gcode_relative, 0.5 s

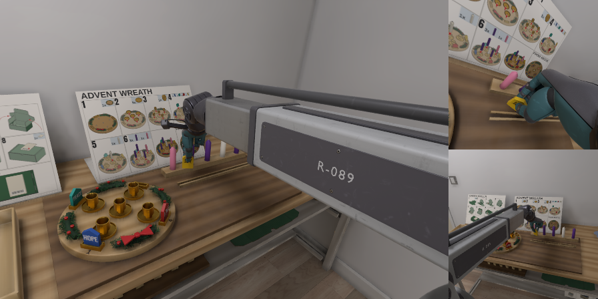R 782 -50 107, 1 0 -100, 93 -37 1, 4, tips 15 38 121, 23 57 121, 6 56 123, -8 28 65, -17 31 57. Base. Camera 126 280 493, 73 -53 -43, -54 -84 10

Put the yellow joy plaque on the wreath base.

G91 G1 X0.0 Y128.1 Z7.2 A-0.2 B0.1 C-13.8 S0.4
